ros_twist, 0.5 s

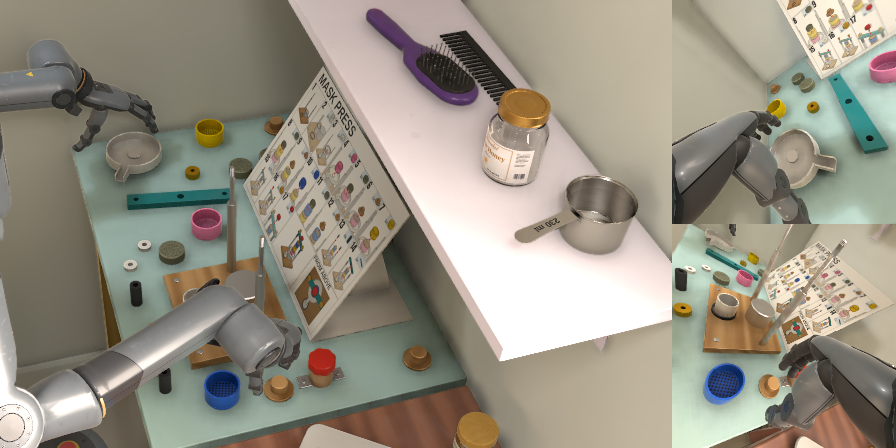R 457 -237 81, 0 1 -100, 64 77 0, 54, tips 16 11 123, 27 82 125, 6 82 125, -13 40 67. L 338 409 62, 0 0 -100, -97 -23 0, 96, tips 17 30 113, 31 -122 113, 6 -123 115, -20 -123 111. Base. Camera 139 -1202 1350, 29 67 -68, 94 -32 8

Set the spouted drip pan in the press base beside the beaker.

right_twist: {linear: {x: 0.000, y: 0.000, z: 0.000}, angular: {x: 0.00, y: 0.00, z: 0.00}}
right_gripper: {position: 0.054}
right_thumb: {thumb_x: 0.000, thumb_y: 0.000, thumb_z: 0.000}
right_index: {index_x: 0.000, index_y: 0.000, index_z: 0.000}
right_middle: {middle_x: 0.000, middle_y: 0.000, middle_z: 0.000}
right_ring: {ring_x: 0.000, ring_y: 0.000, ring_z: 0.000}
left_twist: {linear: {x: 0.063, y: 0.015, z: -0.030}, angular: {x: -0.01, y: 0.00, z: 0.12}}
left_gripper: {position: 0.096}
left_thumb: {thumb_x: 0.000, thumb_y: -0.003, thumb_z: 0.001}
left_index: {index_x: -0.001, index_y: 0.005, index_z: 0.005}
left_middle: {middle_x: 0.000, middle_y: 0.006, middle_z: 0.004}
left_ring: {ring_x: 0.001, ring_y: 0.005, ring_z: 0.003}
cmd_vel: {linear: {x: 0.000, y: 0.000}, angular: {z: 0.000}}
